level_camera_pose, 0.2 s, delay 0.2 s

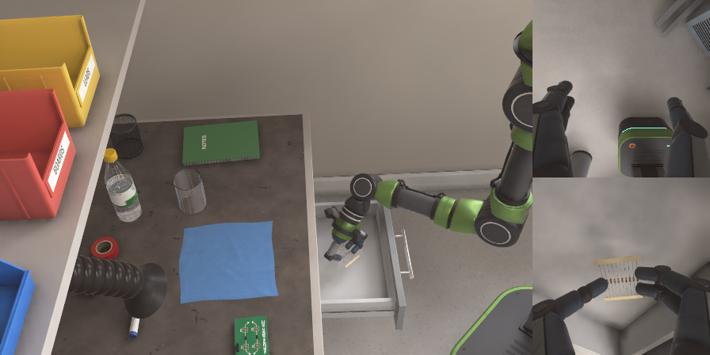R 114 1444 1081, -3 100 -3, 75 4 65, 33, tips 0 -25 129, 12 25 130, -12 25 130. L 332 1336 201, -7 100 -6, -64 0 77, 126, tips 0 75 145, 12 -74 147, -12 -74 147. Camera 1976, -5 72 70, 100 7 0
R529861520497600497575504565033t500500500i500500500m500500500 L583834300493600494436500577126t500500500i500500500m500500500

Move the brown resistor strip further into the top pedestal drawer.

R529861520497600497575504566018t500507497i500495498m500496498
